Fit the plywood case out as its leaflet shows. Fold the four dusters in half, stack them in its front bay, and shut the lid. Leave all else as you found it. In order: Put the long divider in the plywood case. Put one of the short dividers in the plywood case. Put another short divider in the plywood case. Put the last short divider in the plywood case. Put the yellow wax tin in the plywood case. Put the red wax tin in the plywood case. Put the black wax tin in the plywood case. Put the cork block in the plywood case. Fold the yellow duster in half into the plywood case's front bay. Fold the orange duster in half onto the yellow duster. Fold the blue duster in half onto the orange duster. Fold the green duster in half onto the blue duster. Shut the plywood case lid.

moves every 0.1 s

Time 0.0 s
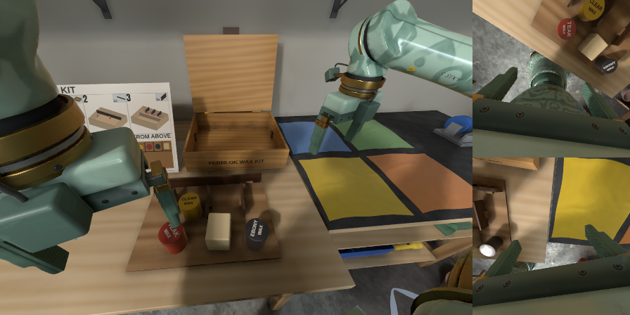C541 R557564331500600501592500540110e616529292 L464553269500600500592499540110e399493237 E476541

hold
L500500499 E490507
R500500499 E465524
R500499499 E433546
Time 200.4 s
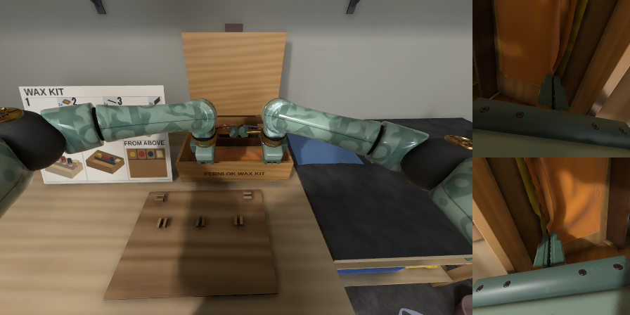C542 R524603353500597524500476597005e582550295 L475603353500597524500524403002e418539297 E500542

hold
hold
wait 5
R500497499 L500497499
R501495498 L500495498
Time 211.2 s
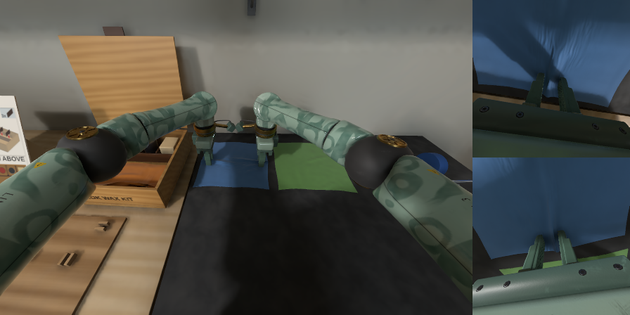C542 R521610361500600500505500600024e559552299 L472610363500600500494500400025e438548300 E500542

R500503500
hold
R500502499500500500495 L500502500500500500494
hold
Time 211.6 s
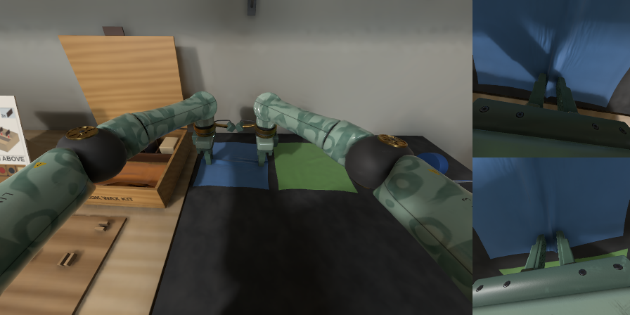C542 R521610361500600500505500600020e559552299 L472610363500600500494500400019e438548300 E500542

R500503499
hold
R500502499500500500493 L500503499500500501494
hold
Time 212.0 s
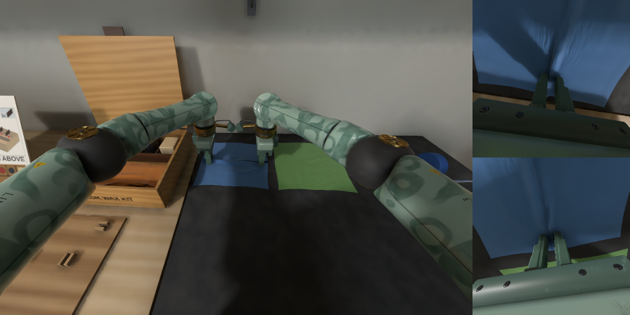C542 R521610361500600501505499600013e559552299 L472610363500600500494500400013e438548300 E500542

R500503500 L500502500
hold
R500503500499500500493 L500502500500500500493
R500503500499500500494 L500503500500500500493
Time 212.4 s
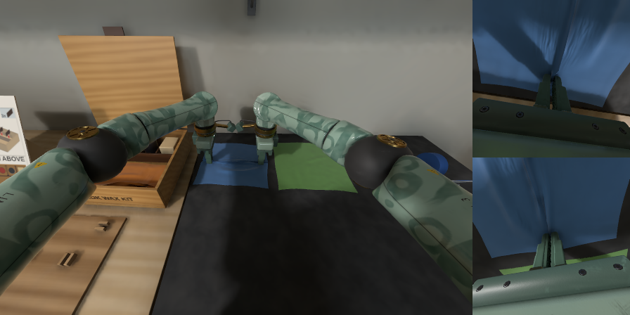C542 R521610361500600500506500600003e558552299 L472610363500600500494500400006e439548300 E500542

R500503499500500500495
hold
L500502500
L500502500500499500490
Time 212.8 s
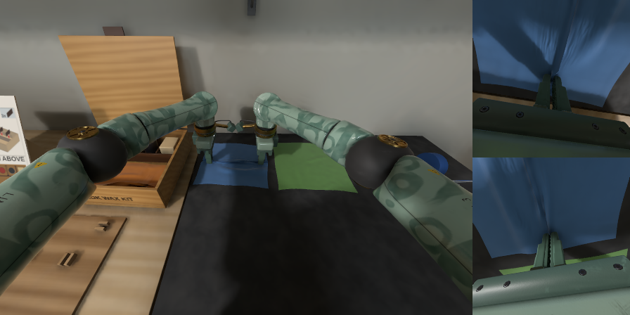C542 R521610361500600500505500600002e559552299 L472610363500600500494500400006e439548300 E500542

hold
L500502500500500500500
R500502499
hold
L499503500
R500503499
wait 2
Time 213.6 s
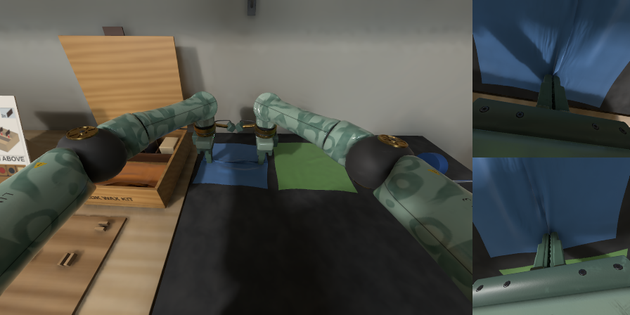C542 R521610361500600501505499600002e559552299 L472610363500600500494500400002e438548300 E500542

R500501499 L500501500
R500499499 L500498500
R501494499 L500494499
R501489499501500500500 L499488499501500500500
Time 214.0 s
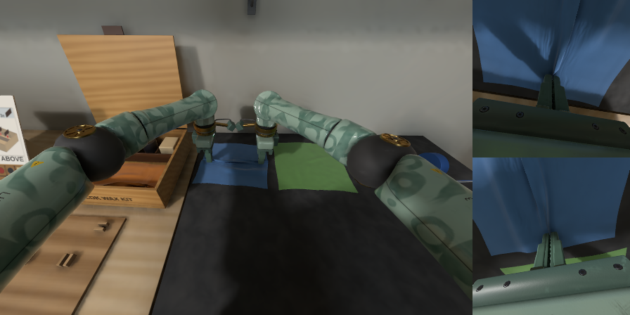C542 R521609361500600500505500600002e559551298 L472608363500600500494500400002e438547300 E500542

R500484499 L499483499
R500480500501500499500 L500480499501500500500
R500478500501500499500 L500478499
R500476499 L500476499501499500500
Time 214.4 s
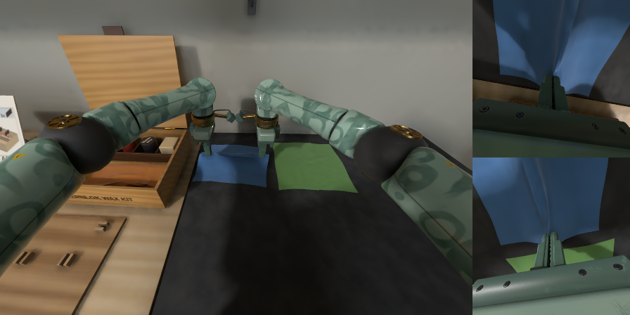C542 R521600361500600502506498600002e561547299 L472599363500600502494502400002e435543300 E500542

R500475499501500500500 L500476499
R500475499 L500475500502500500500
R500476499501500500500 L500476499
R500476499502500500500 L500475499501500500500
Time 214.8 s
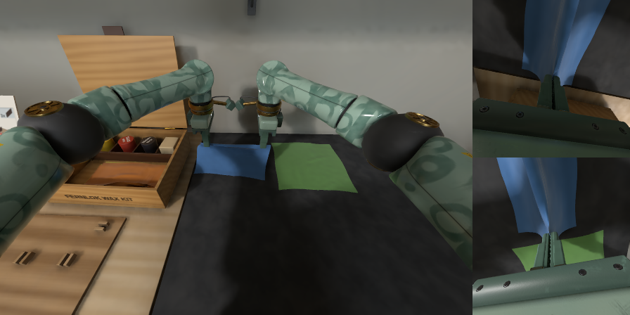C542 R521589361500600504505496600002e562542299 L472589363500600504495504400002e434538300 E500542

R500476498502499499500 L500476498501499500500
R501475498 L501475497502499500500
R501476496502500500500 L501476496e495484497
R501476494502500500500 L501476494502500499500e492483497
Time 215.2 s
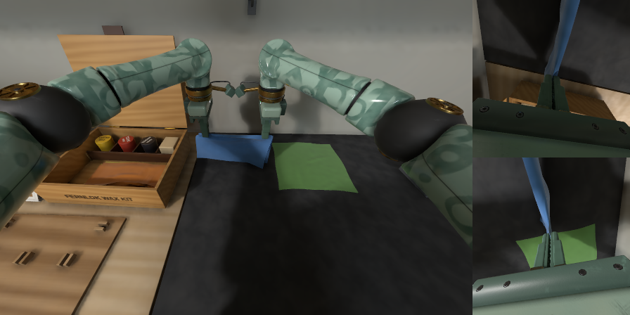C542 R521579359501600507505493600002e564536299 L472578361500600507496507400002e432531299 E500542

R502478493502499500500 L502477492502499499500
R502477491503499499500 L502477490503499500500
R503479489503499499500 L503480488503499500500
R504480489502499500500 L503480487502499500500
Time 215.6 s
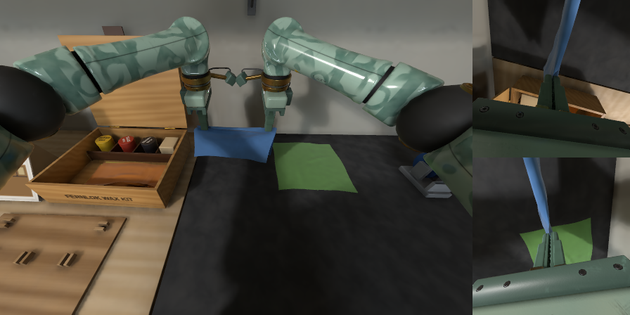C542 R522570356502599511503489599002e569531298 L473569357501599511497511401002e427525297 E500542

R504480488502499500500 L504480486502499499500
R504480488502499500500 L504480487502499499500
R503481488502499500500 L503481487502499500500
R503484489502499499500 L503484488502499500500
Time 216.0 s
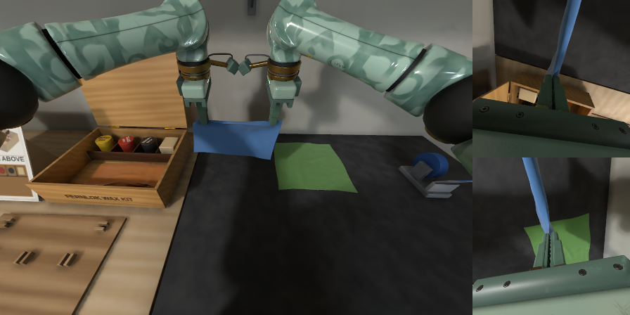C542 R524561351501599514502486599002e574526296 L475561352501599515499515401002e424519295 E500542

R503486491502499499500 L502487490502499500500
R502489493 L502489492
R501492496501500500500 L501492495501500500500
R501496497 L501495497
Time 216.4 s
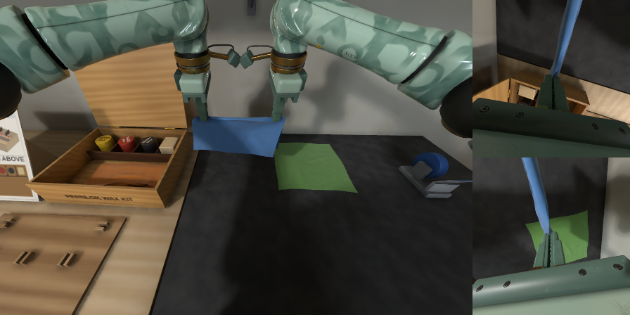C542 R524557348502599516501484599002e577523294 L476557349501599517499517401002e422516294 E500542

hold
R500499499 L500499499
hold
hold
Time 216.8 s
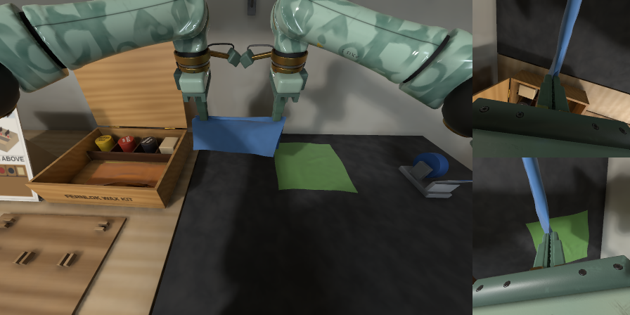C542 R525557348502599516501484599002e577523294 L476556349501599516499516401002e422516294 E500542

hold
hold
hold
hold
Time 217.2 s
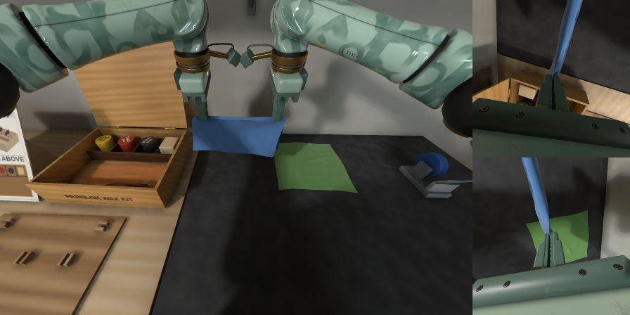C542 R525557348502599516501484599002e577523294 L476556349501599516499516401002e422516294 E500542

hold
hold
hold
R500499500501500500500
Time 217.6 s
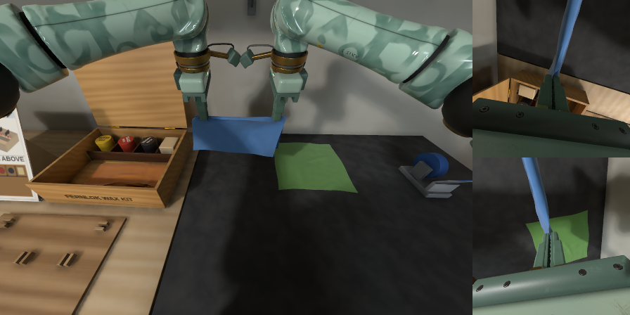C542 R525557348502599516501484599002e577523294 L476556349501599516499516401002e422516294 E500542

B498502499
B490507497
B479515493
B469523489
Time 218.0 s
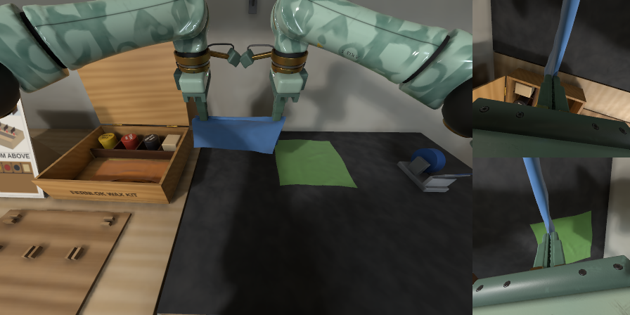C542 R524557348502599516501484599002e578523296 L476557348501599516499516401002e422516295 E500542

B462530485
L499499498501500500500 B460533485
B461530487
B466525489
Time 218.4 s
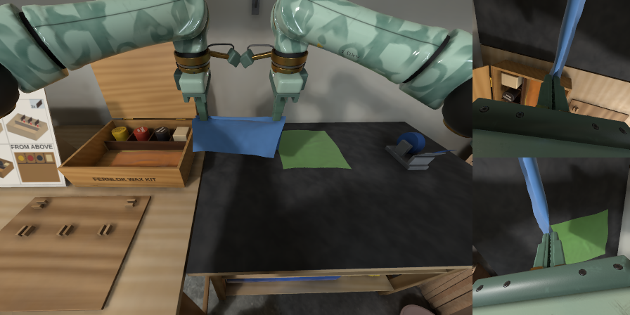C542 R525557348502599517501483599002e579523297 L476556349501599517499517401002e423516295 E500542

B474518492
B485510496
R501501501 B495505499
B500508501
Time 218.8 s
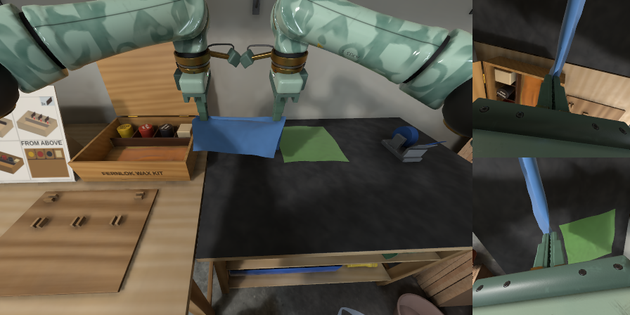C542 R525557348502599517501483599002e578523294 L476556349501599517499517401002e422516294 E500542

B501518501
B501529500
B500539500
B500547500
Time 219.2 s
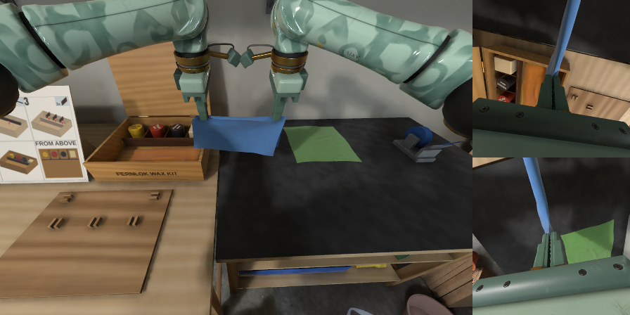C542 R524557348502599517501483599002e580523294 L476556349501599517499517401002e424516294 E500542

B500554500
B500559500
B501562500
B501564500
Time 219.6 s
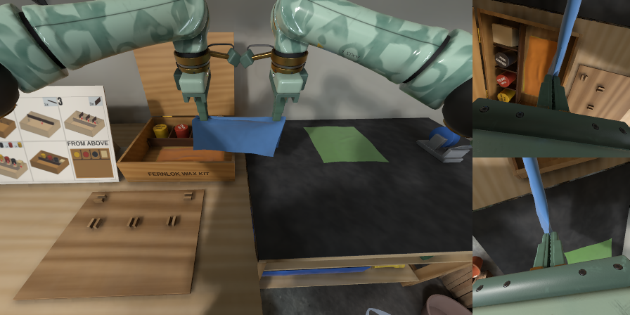C542 R525557348502599517501483599002e581523294 L476556349501599517499517401002e425516294 E500542

B500564500
B500561500
B501557500
B501551500
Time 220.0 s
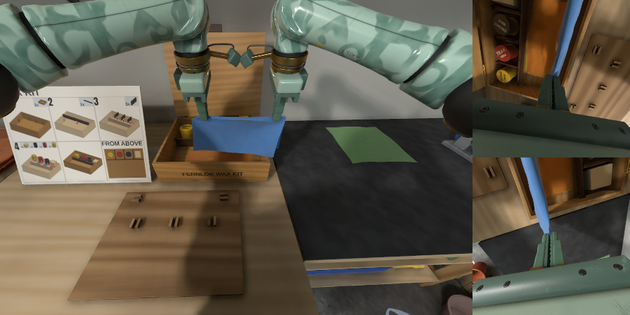C542 R525557348502599517501483599002e581523294 L476556349501599517499517401002e425516294 E500542

B500544500
B500535500
B500526500
B500515500
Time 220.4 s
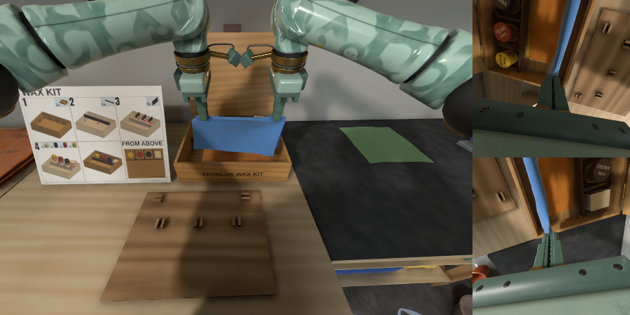C542 R525557348502599517501483599002e579523294 L476556349501599517499517401002e423516294 E500542

hold
hold
hold
hold
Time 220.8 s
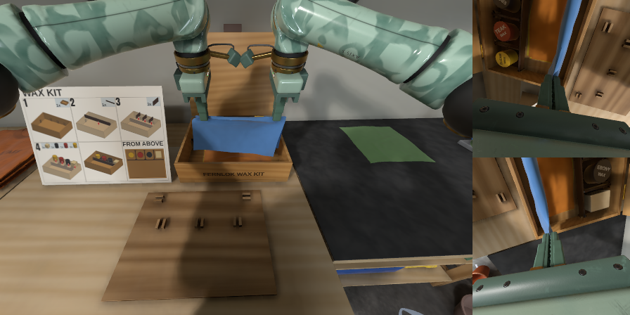C542 R525557348502599517501483599002e577523294 L476556349501599517499517401002e422516294 E500542

hold
hold
hold
hold
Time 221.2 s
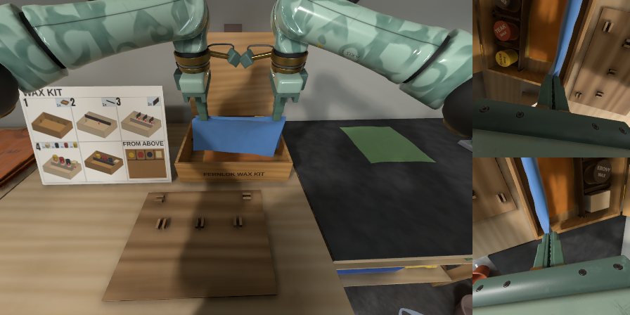C542 R525557348502599517501483599002e577523294 L476556349501599517499517401002e422516294 E500542

hold
hold
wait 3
R500500501 L500500502
R500500505501500500500 L500501505501500500500
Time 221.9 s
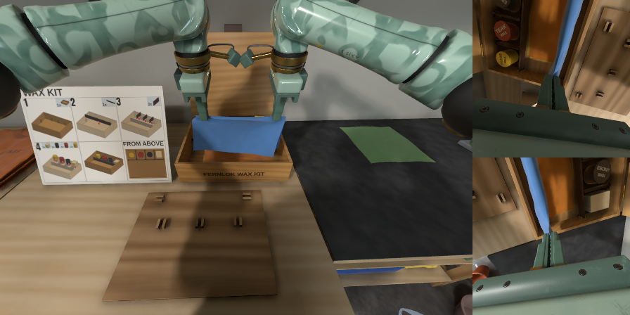C542 R525557349502599517501483599002e577523294 L476557349501599517499517401002e422516294 E500542

R500502510502500500500 L500502509502500500500
R500503514504500500500 L500503513503500500500
R500503518504499500500 L500504517504500500500
R500503520505499501500 L500505519505499500500
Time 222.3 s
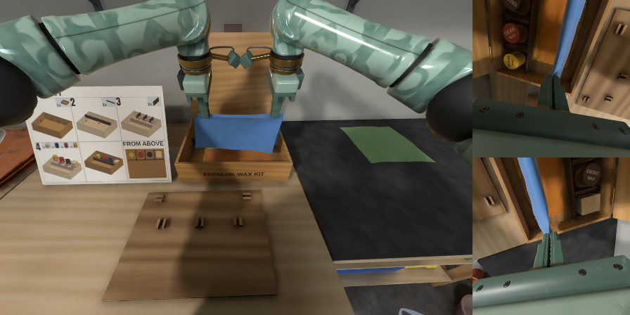C542 R525559356502598521500479598002e575525295 L476558356501598521499521402002e424518295 E500542

R500504521505500501500 L500505521505499500500
R500504521505500500500 L501505521505500500500
R500504521505499500500 L500505520505500500500
R500504520506499501500 L500506520506500501500
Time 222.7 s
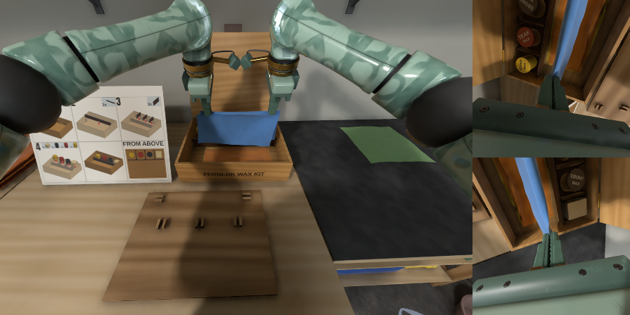C542 R525561365501596528499472596002e571528297 L476561365501596528500528404002e429522297 E500542

R500506519505500501500 L500509519505500500500
R500509518504500500500 L501511517504500500500
R499511516504500500500 L500513515504500500500
R500512514504500500500 L500514513504500500500
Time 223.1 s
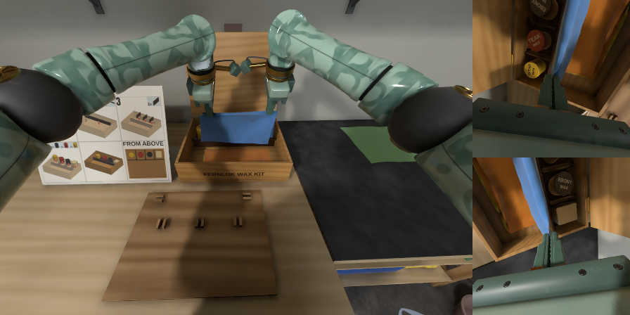C542 R525565373500594533500467594002e567532298 L476567373500594533500533406002e432526298 E500542

R500514513504500500500 L501515512504500500500
R500514513505500500500 L501515513504500500500
R500511512504500500500 L500513512504500500500
R500508511 L500509511
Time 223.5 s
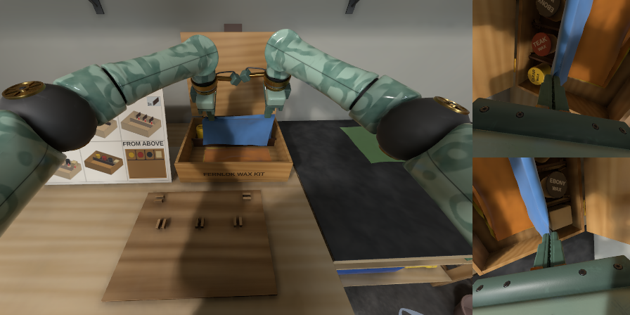C542 R525571379500593538500462593002e565536298 L476573379500593538500538407002e435531299 E500542

R500505508502500500500 L500506508502500500500
R500503505 L500503505
hold
L500499500
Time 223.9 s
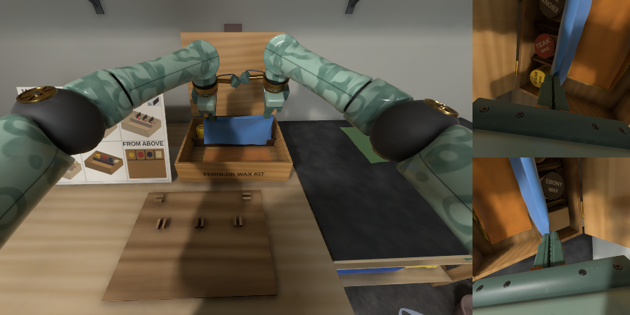C542 R525573381500592539499461592002e562537299 L476575381500592539500539408002e437532299 E500542

hold
hold
hold
hold
